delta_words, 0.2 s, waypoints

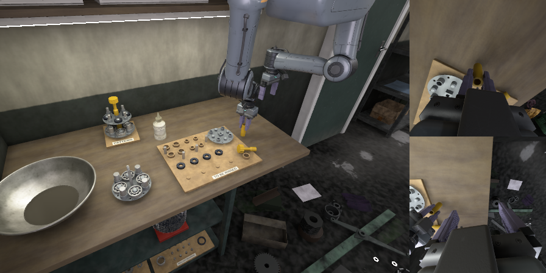R 360 517 1098, 0 100 0, 77 0 64, 94. L 232 635 955, 0 100 0, 77 0 -64, 24. Base. Camera 1519, 2 60 80, 100 -4 0

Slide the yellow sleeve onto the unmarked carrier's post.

R right 0 L left 10 up 28 near 8 ccw 2 close 24 B500500500
